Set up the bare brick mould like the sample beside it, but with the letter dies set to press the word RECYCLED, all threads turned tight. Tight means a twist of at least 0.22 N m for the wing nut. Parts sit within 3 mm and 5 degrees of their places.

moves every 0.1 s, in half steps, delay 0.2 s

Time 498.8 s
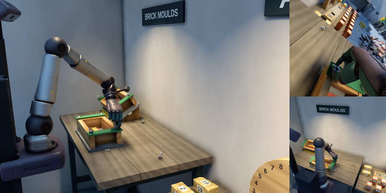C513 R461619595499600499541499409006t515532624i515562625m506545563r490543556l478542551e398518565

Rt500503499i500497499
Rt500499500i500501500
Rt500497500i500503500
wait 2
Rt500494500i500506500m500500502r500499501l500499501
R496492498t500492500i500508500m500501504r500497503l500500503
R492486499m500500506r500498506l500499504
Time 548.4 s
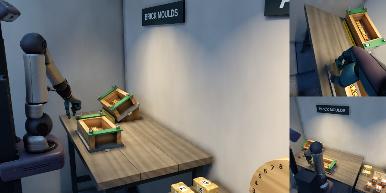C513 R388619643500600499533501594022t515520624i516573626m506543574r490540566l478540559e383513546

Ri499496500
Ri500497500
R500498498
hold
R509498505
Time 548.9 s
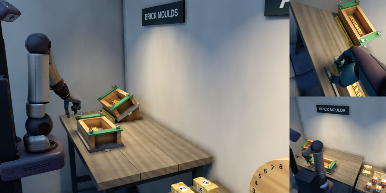C513 R388618645500600500546500589023t515520624i515574626m506543574r490540566l478540559e385514549

R518498514
R530498520
R534500518
R529500510
hold
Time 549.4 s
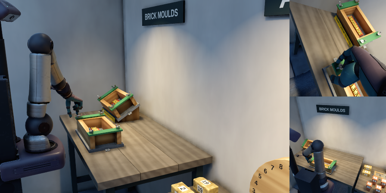C513 R391618647500600500546500589023t515520624i515574626m506543574r490540566l478540559e387514550

R508498499
hold
hold
hold
R511498493
R522498487
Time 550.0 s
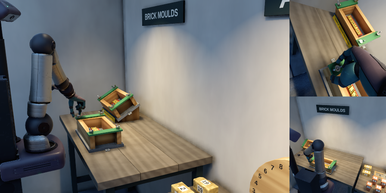C513 R394618648500600500546500589023t515520624i515574626m506543574r490540566l478540559e389514551

R527498477
R525498473
R515500478
R510500483
hold
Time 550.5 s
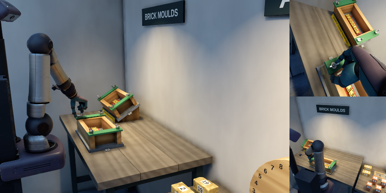C513 R397618646500600500546500589024t515520624i516575626m506543574r490540566l478540559e387514549

Ri498495499
Ri498494499
Ri498493499
hold
R510500485i497492499
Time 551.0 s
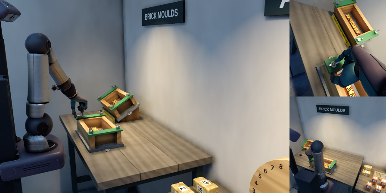C513 R398618645500600500545500589025t515520624i517577626m506543574r490540566l478540559e385514548

R513500479i497491498
R514500471
R512502467i497490498
R512500469i497488498
Ri497484498
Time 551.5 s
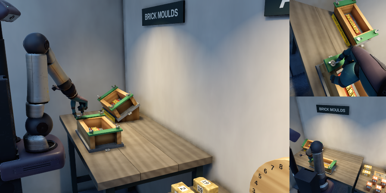C513 R398618644500600501545500590026t515520624i516579626m506543574r490540566l478540559e384513546

Ri498481498
Ri498479497
Ri501477497
Ri499498499
Ri499508501
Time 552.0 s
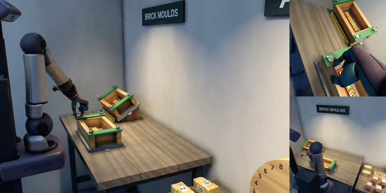C513 R400618640500600500546500589019t515520624i515565624m506543574r490540566l478540559e381513544

Ri499510502
R498500500
Ri500503501
R498500500
hold
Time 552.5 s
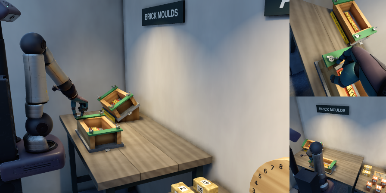C513 R399618641500600500546500589022t515520624i515572625m506543574r490540566l478540559e381513544

hold
Ri501501500
hold
R494498497
R479498491i501502500
R465500488
R457500487
R465500490
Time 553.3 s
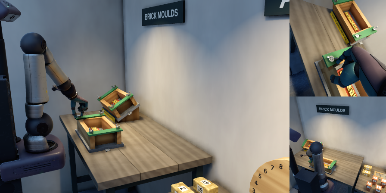C513 R399618640500600500547500589023t515520624i515573625m506543574r490540566l478540559e381513544

R477498493i499500500
Ri499499500
hold
hold
hold
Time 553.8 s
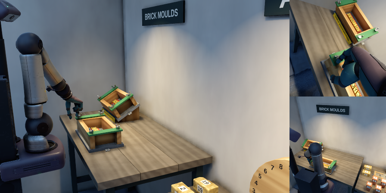C513 R392618639500600500546500589023t515520624i515574625m506543574r490540566l478540559e378513542

hold
hold
R502500496
R505500495
hold
hold
R500498498
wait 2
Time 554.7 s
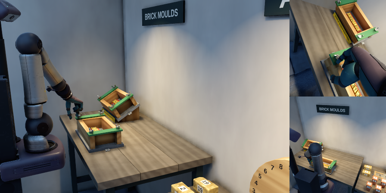C513 R393618639500600500546500589023t515520624i515573625m506543574r490540566l478540559e378513542

R489500505
R480500512
R477498521
R481498526
R487498521
R488498517
Ri501506501
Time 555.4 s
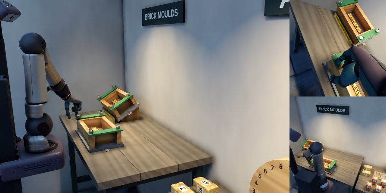C513 R390619641500600499547501588022t515520624i514571625m506543574r490540566l478540559e382513545

Ri501508501
Ri501509501
Ri501510501
R484498512i501511501
R480498516i501512501
R477498521i502513501
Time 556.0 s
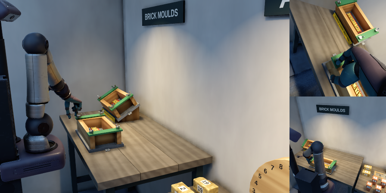C513 R390618641501600499548500588020t515520624i515568625m506543574r490540566l478540559e383513546

R476498529i502513502
R476498531i502514502
R476498531i502516502
Ri502518501
Ri503520501
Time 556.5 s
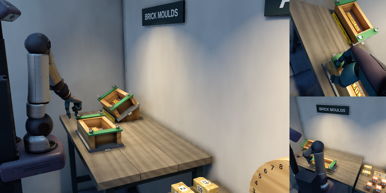C513 R390618642501600499550500587019t515520624i515566625m506543574r490540566l478540559e385513548

Ri503522501
Ri503525502
Ri500511501
R510500503i498491500
R515498508i497487499
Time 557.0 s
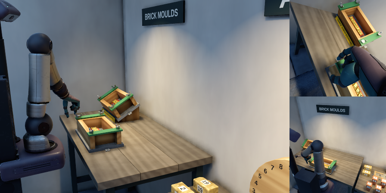C513 R386618646500600500547500588030t515520624i518587626m506543574r490540566l478540559e387514550

R518498516i498490499
R516498518
R510500513i500498500
hold
hold
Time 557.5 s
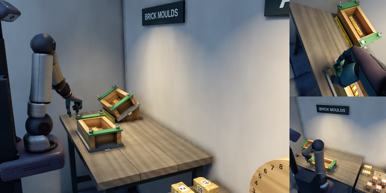C513 R390618649500600500546500589023t515520624i515574625m506543574r490540566l478540559e389514552

R500498498
R500498498
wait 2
R517498494
R531498490
R542498485
R540498485
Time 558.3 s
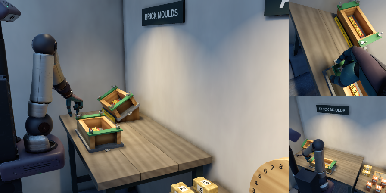C513 R390618649500600500546500589023t515520624i515574625m506543574r490540566l478540559e390514553

R528498487
hold
hold
hold
hold
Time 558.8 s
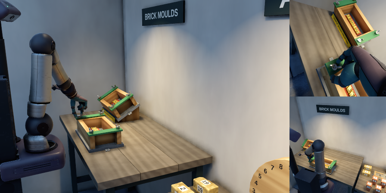C513 R397618647500600500546500589023t515520624i515574625m506543574r490540566l478540559e389514550

R506500487
R511500477
R508500467
R502498464
R499498472
Ri500495500
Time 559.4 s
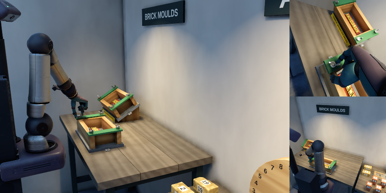C513 R398619645500600500546500589023t515520624i515574625m506543574r490540566l478540559e387514548

Ri499491499
Ri499488499
Ri499486499
Ri499484498
Ri499483498
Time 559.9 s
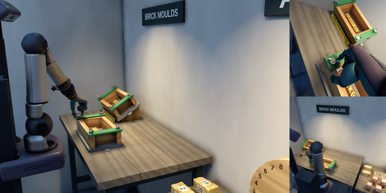C513 R398618643500600500545500589027t515520624i515582626m506543574r490540566l478540559e383513545

Ri499481497
Ri500480497
Ri500479497
Ri501478496
Ri501477496
Ri501476495
Ri501475495
Ri501474495
Ri502473494
Ri502472494
R501500488i502471494
R504498500i503471493
R504490513i503470493
R504462513i503471492
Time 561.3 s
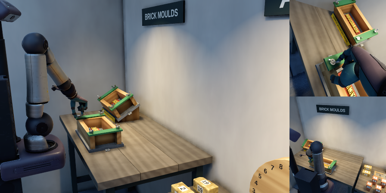C513 R398618643500600501545499589025t515520624i514578626m506543574r490540566l478540559e383513545

R503432512500500500500t500492500i502482495
R505408529500488500500t500480500i499500500
R509402561500474500500t500481500i497526505
R518420603500458500500i497532504
R524442630500448500500i500523500
